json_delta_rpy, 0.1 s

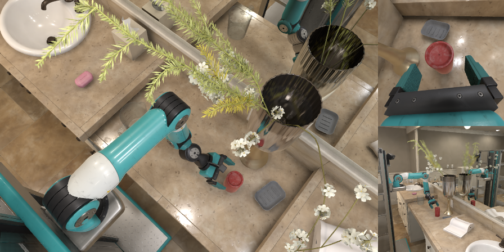R 646 -327 127, 26 -78 -58, -95 -31 0, 94. Camera 342 -399 1269, 29 26 -92, 66 -75 0

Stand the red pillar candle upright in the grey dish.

{"arm": {"position": {"x": 3.5, "y": -7.3, "z": -9.1}}}
